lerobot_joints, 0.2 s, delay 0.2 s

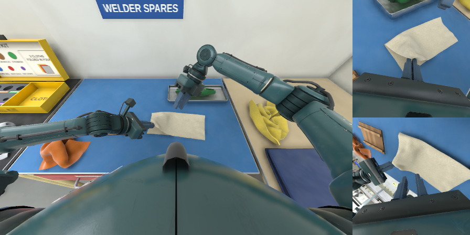R joints 73 24 -71 82 104 -87 26, 452 -11 921, -32 46 -83, 40 -73 -56, 22. L joints 59 63 -88 130 40 -37 32, 404 113 848, 46 -56 -69, -77 -64 0, 2. Torso joints 357. Base. Head 0 52. Camera 105 0 1278, 62 0 -78, 0 -100 0
{"right_j1.pos": 72.6, "right_j2.pos": 23.9, "right_j3.pos": -70.9, "right_j4.pos": 82.4, "right_j5.pos": 104.2, "right_j6.pos": -86.8, "right_j7.pos": 26.2, "right_grip.pos": 20, "left_j1.pos": 59.4, "left_j2.pos": 63.2, "left_j3.pos": -87.9, "left_j4.pos": 130.1, "left_j5.pos": 40.1, "left_j6.pos": -37.2, "left_j7.pos": 31.7, "left_grip.pos": 2, "t1.pos": 357.0, "forward.pos": 0.0, "left.pos": 0.0, "turn_left.pos": 0.0, "pan.pos": 0.0, "tilt.pos": 51.5}

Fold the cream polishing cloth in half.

{"right_j1.pos": 77.0, "right_j2.pos": 27.3, "right_j3.pos": -74.7, "right_j4.pos": 90.1, "right_j5.pos": 96.5, "right_j6.pos": -88.6, "right_j7.pos": 37.8, "right_grip.pos": 24, "left_j1.pos": 63.6, "left_j2.pos": 62.7, "left_j3.pos": -89.8, "left_j4.pos": 130.5, "left_j5.pos": 48.6, "left_j6.pos": -45.6, "left_j7.pos": 27.6, "left_grip.pos": 5, "t1.pos": 357.0, "forward.pos": -0.1, "left.pos": 0.2, "turn_left.pos": 0.0, "pan.pos": 0.0, "tilt.pos": 51.5}
